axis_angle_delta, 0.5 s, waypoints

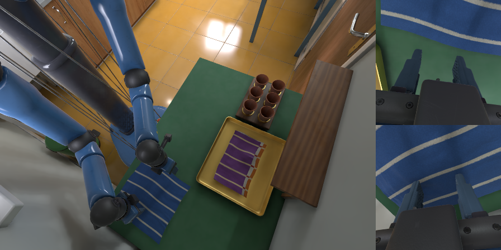R 439 -354 41, 3 5 -100, 96 -28 1, 52. L 482 -164 50, 14 0 -99, -99 3 -14, 50. Base. Camera 656 -197 796, -25 30 -92, 87 48 -8

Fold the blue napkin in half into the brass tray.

right position: 1.7 -1.2 -0.4; rotation: -0.22 -0.10 0.97 13.5; gripper: 4.9
left position: -1.7 -6.0 -1.1; rotation: -0.01 1.00 0.01 5.2
base: 0.0 0.0 0.0
